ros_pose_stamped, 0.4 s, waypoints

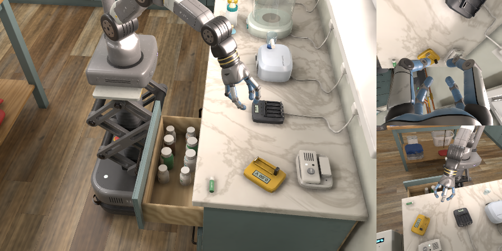R 491 -355 367, 46 -32 -83, 78 -30 54, 45, tips 0 -31 122, 27 0 122, 0 27 122, -27 0 122. Camera 409 -1169 1131, -8 67 -74, 99 11 -1
pose: {position: {x: 0.4908, y: -0.3555, z: 0.3669}, orientation: {x: 0.798, y: 0.528, z: 0.108, w: 0.269}}
gripper: {position: 0.0446}
thumb: {thumb_x: 0.0000, thumb_y: -0.0305, thumb_z: 0.1224}
index: {index_x: 0.0274, index_y: 0.0000, index_z: 0.1218}
middle: {middle_x: 0.0000, middle_y: 0.0274, middle_z: 0.1218}
ring: {ring_x: -0.0274, ring_y: 0.0000, ring_z: 0.1218}

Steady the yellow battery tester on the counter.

pose: {position: {x: 0.5179, y: -0.4080, z: 0.3327}, orientation: {x: 0.883, y: 0.290, z: 0.225, w: 0.293}}
gripper: {position: 0.0532}
thumb: {thumb_x: 0.0000, thumb_y: -0.0336, thumb_z: 0.1232}
index: {index_x: 0.0336, index_y: 0.0000, index_z: 0.1229}
middle: {middle_x: 0.0000, middle_y: 0.0336, middle_z: 0.1230}
ring: {ring_x: -0.0336, ring_y: 0.0000, ring_z: 0.1230}
